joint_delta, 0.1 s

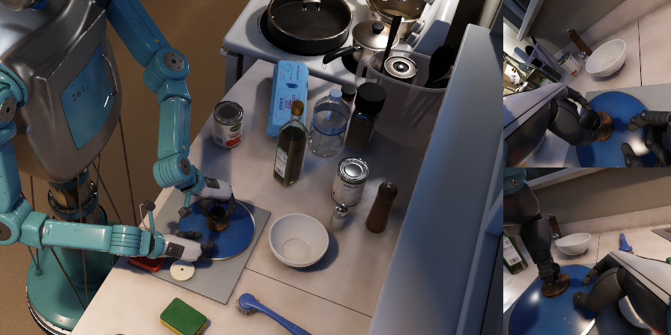R joints 3 17 -9 98 47 -41 30, 479 -145 38, 18 76 -62, 97 -22 0, 9, tips 18 29 124, 16 64 124, 7 44 73. L joints 66 -21 -86 47 29 -96 111, 491 -82 79, 0 0 -100, -75 -67 0, 19, tips 7 -25 124, 23 -74 126, 6 -43 72. Torso joints 444. Camera 814 -1000 1448, -16 61 -77, 94 33 6

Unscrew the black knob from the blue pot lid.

R500498497493497500498505t497497501i499503502m500500500 L501498501496501501499504t496502500i505498500m500500500
